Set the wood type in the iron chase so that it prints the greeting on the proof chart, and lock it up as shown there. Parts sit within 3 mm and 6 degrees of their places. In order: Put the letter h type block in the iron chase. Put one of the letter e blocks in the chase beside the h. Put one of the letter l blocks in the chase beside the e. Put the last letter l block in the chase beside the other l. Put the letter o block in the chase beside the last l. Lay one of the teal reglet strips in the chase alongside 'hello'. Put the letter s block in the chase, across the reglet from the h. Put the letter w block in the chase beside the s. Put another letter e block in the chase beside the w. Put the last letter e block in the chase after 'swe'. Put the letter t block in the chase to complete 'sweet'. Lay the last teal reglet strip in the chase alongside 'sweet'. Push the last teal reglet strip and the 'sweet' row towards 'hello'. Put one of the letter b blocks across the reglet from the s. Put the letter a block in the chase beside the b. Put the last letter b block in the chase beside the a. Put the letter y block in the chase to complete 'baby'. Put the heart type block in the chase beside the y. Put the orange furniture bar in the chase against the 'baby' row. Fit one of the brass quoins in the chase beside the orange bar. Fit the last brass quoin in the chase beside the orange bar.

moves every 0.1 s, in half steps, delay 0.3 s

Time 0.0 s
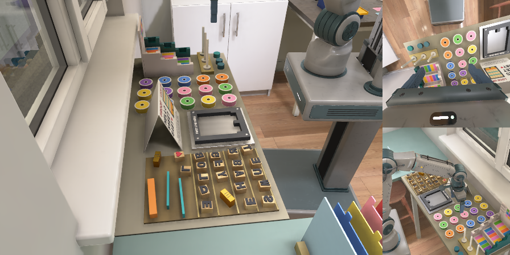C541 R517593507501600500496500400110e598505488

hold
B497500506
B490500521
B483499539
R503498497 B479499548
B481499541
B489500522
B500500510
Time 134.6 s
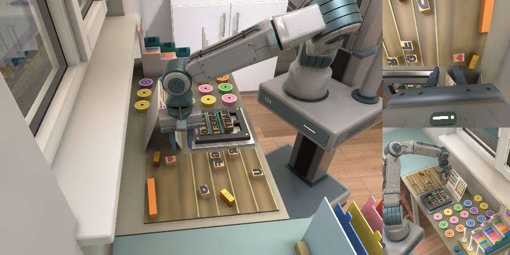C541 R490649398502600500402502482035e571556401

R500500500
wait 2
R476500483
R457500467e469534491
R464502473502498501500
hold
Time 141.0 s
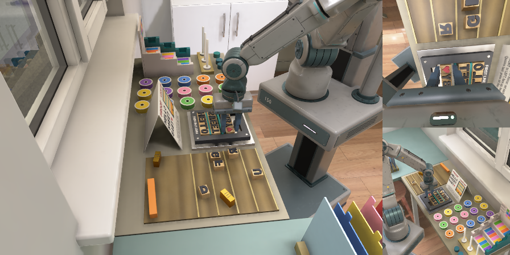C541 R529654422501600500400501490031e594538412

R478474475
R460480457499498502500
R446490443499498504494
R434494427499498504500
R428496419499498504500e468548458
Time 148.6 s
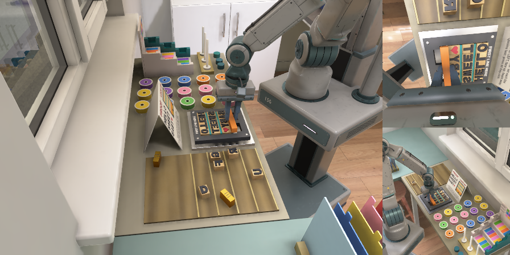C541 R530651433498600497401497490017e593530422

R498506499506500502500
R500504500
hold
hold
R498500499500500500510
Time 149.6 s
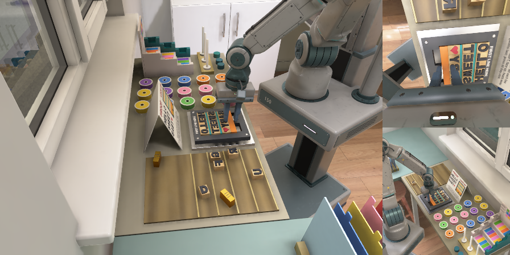C541 R530652433496600500401496490022e594532420

R502482494500498500500
R498474485
R495476465501494498500
R493484444501488498500
R490492424501484498505
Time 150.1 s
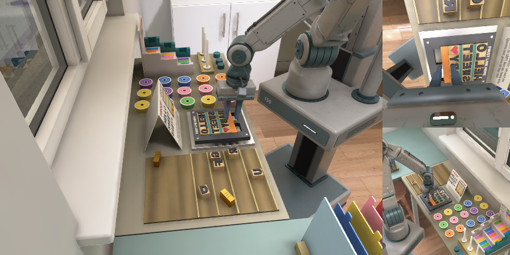C541 R530648432496600500401496489022e597531421

R488494409501482498500
R487496401501480498500e509530461
R487500401501480498500
R487502401501480498500
R487502401499480498500
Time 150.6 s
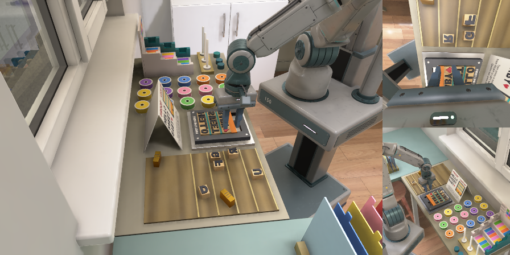C541 R528646412498600500403498475027e600536414

R487504401499480498500
R487506401498480499500
R487506401500480500500e490542462
R487506401501480498500e486544463
R487508407499482498500e480542467
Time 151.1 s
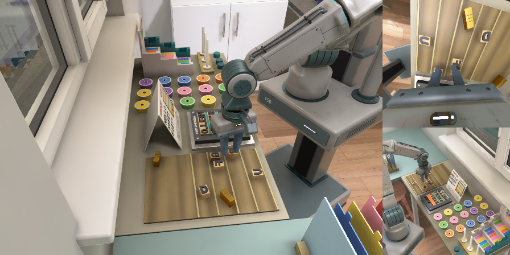C541 R524647386500600500409500458027e598545405

R488508418499484498500
R492508435498488499496
R496510455498490499500
R496506478
R498502491
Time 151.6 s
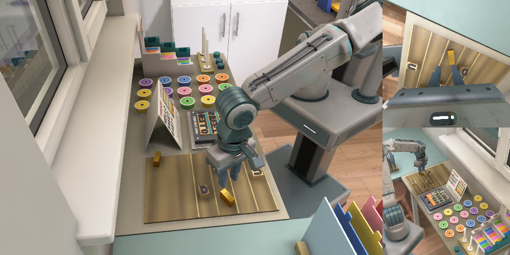C541 R521648363501600501417501445023e594555396

hold
hold
hold
hold
hold
R500512500
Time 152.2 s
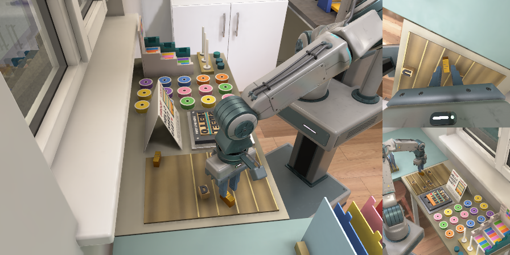C541 R521649360501600500418501443023e593557396

R500524500
R500526500
R500520500
R499512502500498500500
hold
hold
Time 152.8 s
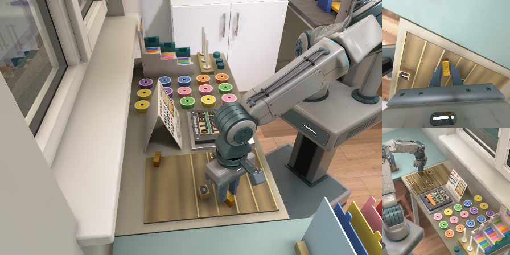C541 R521654360502600500418501443023e592559394

R500500500
R500500500500500500486
hold
hold
hold
R500490500
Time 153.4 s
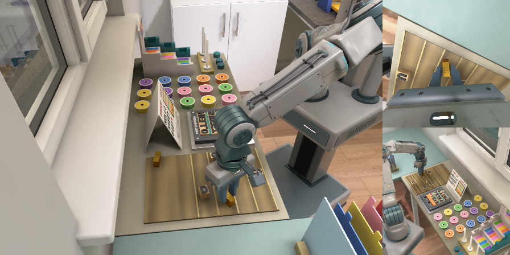C541 R521655360502600500418501442015e592559394

R500474500
R500460506500502500500
R501458517500504500500
R506468537500508500500
R510480561500510500500e523470521
R514490583500514500500e526464526
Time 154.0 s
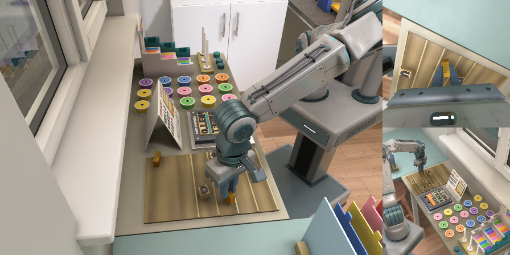C541 R521650360501600500418501443015e592557396

R515492600502518501500
R517492609502520501500
R518496611500520500500
R518498611500520500500
R518498611502520499500e510466536
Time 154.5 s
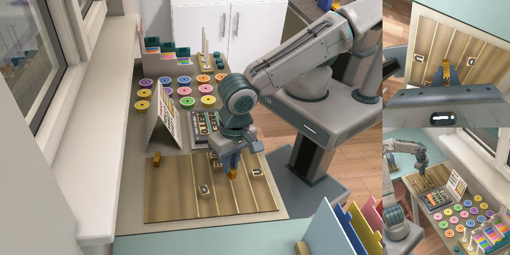C541 R523645378501600500412501452015e597547402

R519498609502520499500e507470535
R519500609500522500500e502468538
R518500611500522500500
R518502611502520501500
R516502604502518501500
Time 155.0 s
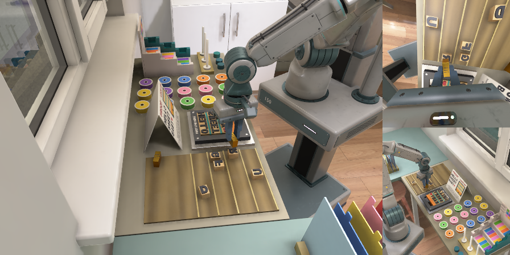C541 R529645406501600500405501468015e600537413

R515502594502516501500
R512504574500514500500
R508504550501510498500
R503502526
R499500510
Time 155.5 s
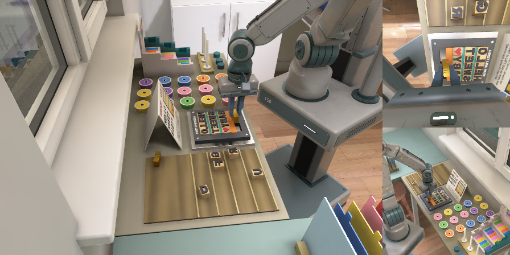C541 R534645436501600500401501487015e597528425

R499500502
R500500500
hold
hold
R500508500
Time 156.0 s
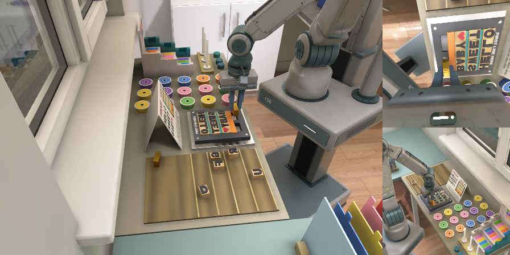C541 R534646441502600500401502490015e596527426

R500518500
R500520500
R500516500
R500514500
R500516500
R500516500
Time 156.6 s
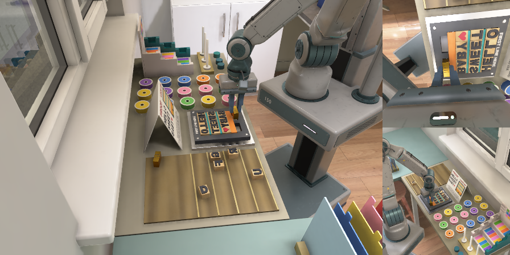C541 R534650441502600500401502490015e593528425

R498512499
R498510501
R500510500
R500512500
R500516500502498501500
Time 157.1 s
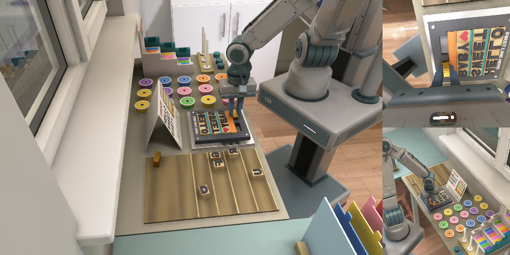C541 R534653441502600500401502490015e591530424

hold
hold
R498510499
R498506499
R498502499
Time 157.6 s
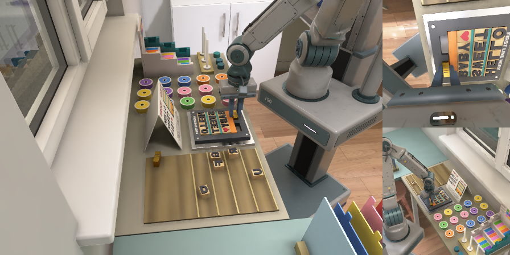C541 R534653441502600500401502489015e590530423

R498500499
R498498499
R498496499
hold
hold
R500500500500500500500
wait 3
R500500500500500500510
R498498499500500500505
hold
hold
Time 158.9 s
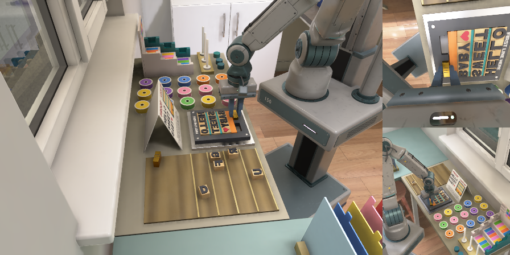C541 R534653441502600500401502489015e590530423

hold
hold
hold
hold
R500498500
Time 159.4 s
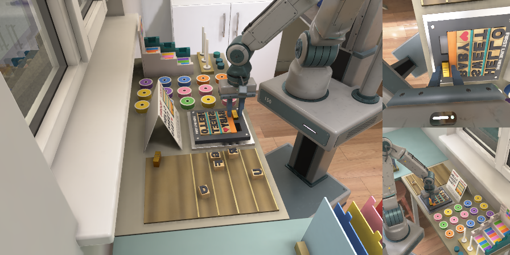C541 R534653441502600500401502489020e590530423

R500490500
R497482495
R493476488
R482476470500502500500
R469482448500504500500
R457490425502504501507
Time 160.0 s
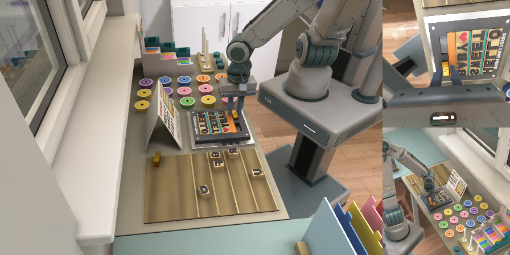C541 R534651440502600500401502489020e592529424

R448494412502504501500
R441496408502506501500
R439498410500506500500e481552444
R439500416500506500500
R439500424502506501500
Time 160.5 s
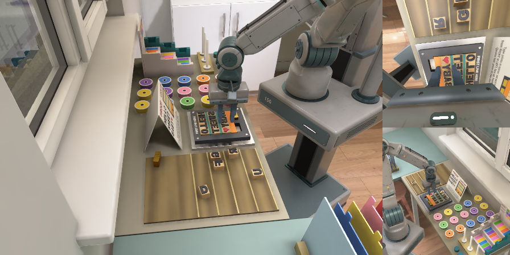C541 R524647423501600502400502493027e593535416

R438500434502506501500
R437500443499506502500
R435500450499506502500
R434502460500506500500
R432504470502506501500e449546481
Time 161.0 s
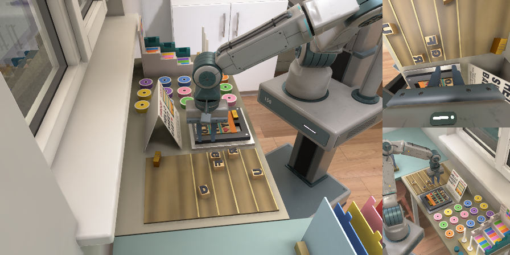C541 R506647401502600503400502499027e584550402

R431504478502506501500
R432504485501506502500
R432504491499506502500
R435504496500506500500
R440506499502506501500
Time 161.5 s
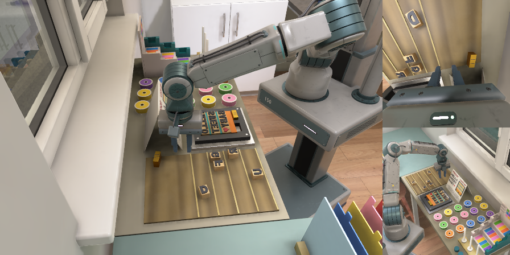C541 R490648394502600505400501505027e573559399

R451506503502504501496
R466504503
R480504503499502502500
R492502500
hold
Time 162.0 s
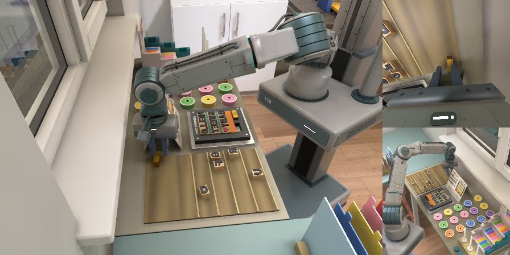C541 R474649393502600506400501510023e559568400

R500500500
hold
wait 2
R499510502
R499522502
R499526502
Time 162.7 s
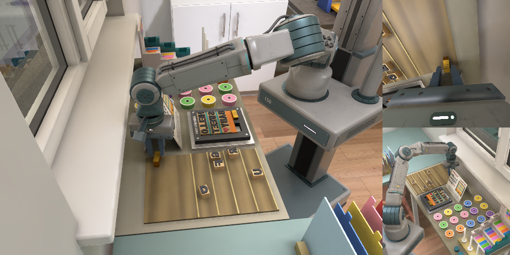C541 R473649394501600506401500510023e557569400

R499522502
R499512502
R499506502
Re499508496
R500500500501500498486
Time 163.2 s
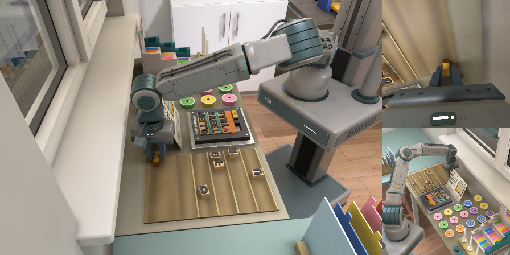C541 R473654394501600506401500510023e556571400

hold
hold
hold
R500490500
R500474500
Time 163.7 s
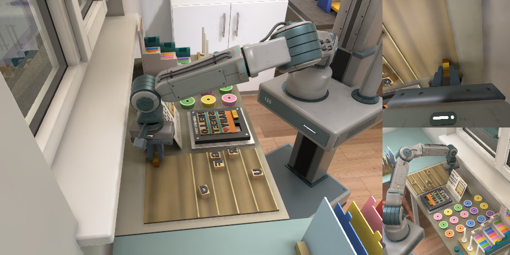C541 R472655394502600506401501510015e556573399

R505462497
R513460498
R530466498500498500500
R550478500500496500500
R568488501500494500500
R582492505500492500500
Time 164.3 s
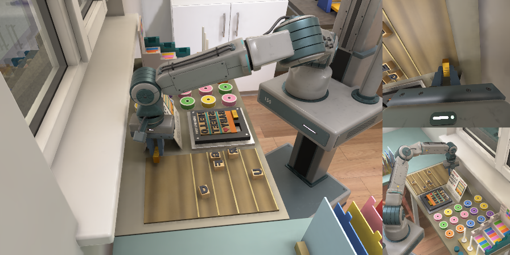C541 R474648393502600506401501510015e557569400

R588494511500492500500e578458495
R588494519500492500500e577458499
R586498527501492498500e573456508
R585498537501492498500e568454517
R586500550501494498500
